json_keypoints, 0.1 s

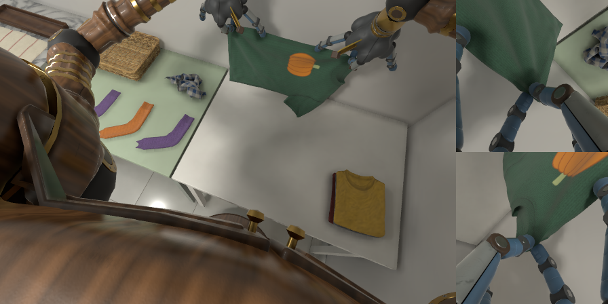R 780 -146 398, 45 0 -89, 89 1 45, 0, tips 0 -8 178, 116 0 177, 0 11 179, -124 0 174. L 778 284 398, 45 0 -89, -89 0 -45, 0, tips 0 8 180, 116 0 177, 0 -11 179, -116 0 177. Base. Camera 95 23 916, 38 15 -91, 37 -93 0
{"right": {"points": [725.9, -146.2, 505.3, 770.5, -146.4, 393.4, 788.7, -146.3, 402.5], "thumb": [0.0, -8.4, 178.4], "index": [115.7, 0.0, 176.9], "middle": [0.2, 11.5, 178.8], "ring": [-124.2, 0.0, 174.0]}, "left": {"points": [723.6, 283.0, 505.2, 768.7, 283.6, 393.5, 786.5, 283.5, 402.5], "thumb": [0.0, 7.7, 179.7], "index": [115.9, -0.1, 176.9], "middle": [-0.1, -11.2, 178.8], "ring": [-116.1, 0.0, 177.0]}, "base": [0.0, 0.0, 0.000]}

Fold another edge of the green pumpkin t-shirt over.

{"right": {"points": [727.6, -146.0, 505.4, 773.0, -146.0, 393.9, 790.8, -145.9, 403.0], "thumb": [0.0, 15.1, 162.6], "index": [116.0, 0.0, 176.3], "middle": [-0.2, -22.7, 153.7], "ring": [-129.7, 0.0, 170.2]}, "left": {"points": [725.7, 283.7, 505.0, 771.9, 283.7, 393.8, 789.7, 283.7, 403.0], "thumb": [0.0, -19.0, 161.1], "index": [115.5, -0.1, 177.1], "middle": [0.3, 24.3, 152.2], "ring": [-115.7, 0.0, 177.2]}}
